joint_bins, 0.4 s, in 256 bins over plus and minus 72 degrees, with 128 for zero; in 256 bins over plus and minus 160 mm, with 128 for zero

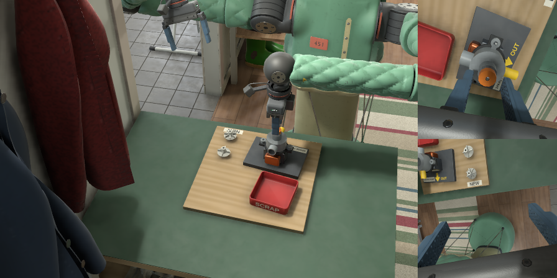R joints 153 90 -112 130 -60 96 -133, 464 -436 1112, 26 32 -91, 7 -95 -31, 110. L joints 106 19 -88 104 106 -93 -5, 650 -124 983, 0 0 -100, -100 2 0, 40. Torso joints 466. Base. Camera 1817 28 2052, -69 -22 -69, -26 97 -5

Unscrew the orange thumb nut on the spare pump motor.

128 128 128 128 128 128 128 255 124 128 130 129 125 127 95 92 128 128 128 128
